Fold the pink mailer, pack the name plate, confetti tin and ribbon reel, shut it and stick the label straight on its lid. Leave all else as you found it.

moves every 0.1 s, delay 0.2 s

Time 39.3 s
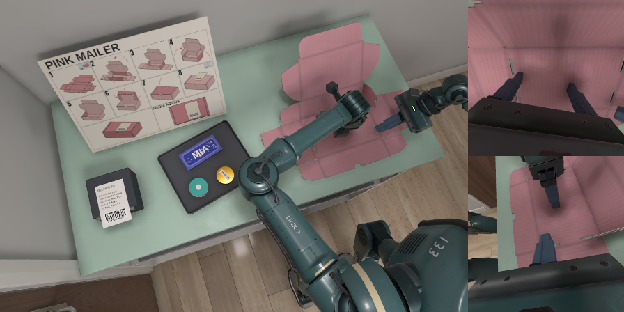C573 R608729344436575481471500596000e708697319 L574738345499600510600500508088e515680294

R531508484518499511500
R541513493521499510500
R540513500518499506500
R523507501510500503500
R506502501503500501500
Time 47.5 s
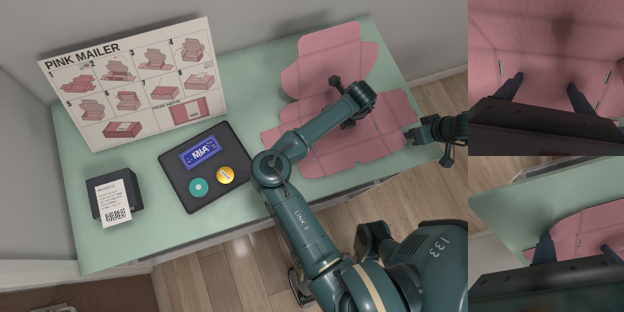C573 R631735342480595525406488468000e715685318 L578738351498600508598500519088e521679298

R488490496492499523500
R487491496493499522500
R486493496493500520500
R487494497494500517500
R489495497495500513500
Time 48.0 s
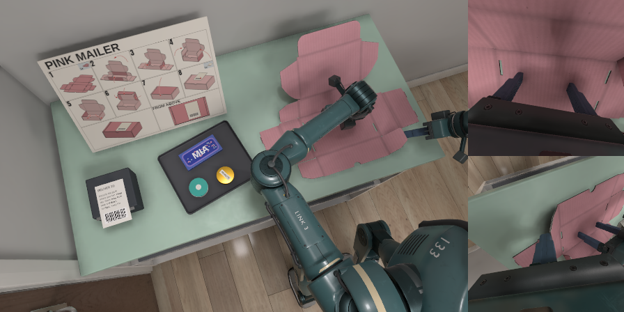C573 R627730341445583514418451471000e726683308 L578738351498600509598500519088e521679298

R493496499496500510520
R510499504496500509500
R525503509497500509529
R523505506497500508500
R510505500497499507500
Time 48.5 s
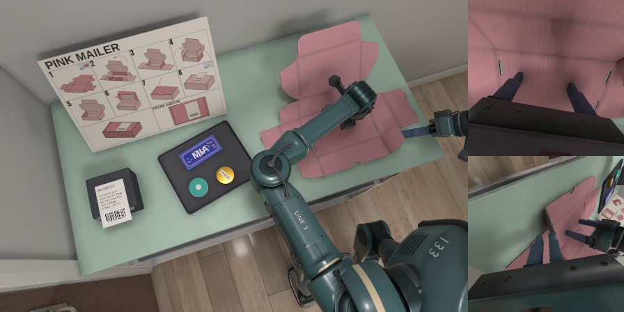C573 R627728340429570508431432476016e730683303 L578738351498600509598500519088e521679298

R504506497496498507500
R503506497496499506500
R503506497497499506500
R503505497497499506500
R502504499
